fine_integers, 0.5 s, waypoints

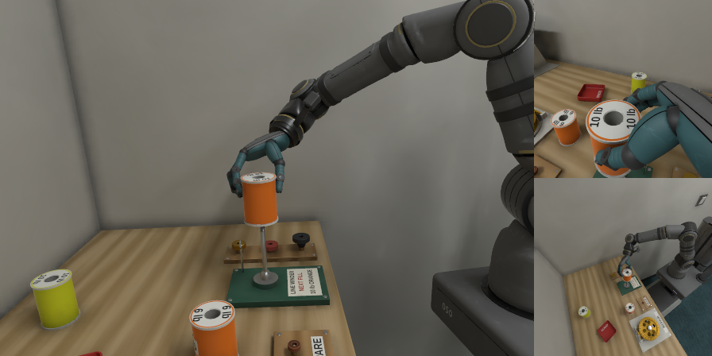R 469 -129 187, 8 69 -72, 99 -11 0, 50, tips 13 9 105, 20 71 105, 5 71 105. Base. Camera 520 452 366, -11 -96 -27, -99 13 -6
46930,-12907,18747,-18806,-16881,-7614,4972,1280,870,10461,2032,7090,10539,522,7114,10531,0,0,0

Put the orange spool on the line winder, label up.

46870,-12960,10225,-18627,-16676,-7782,3482,1492,4268,9558,1847,5469,10336,496,5214,10036,37,20,0
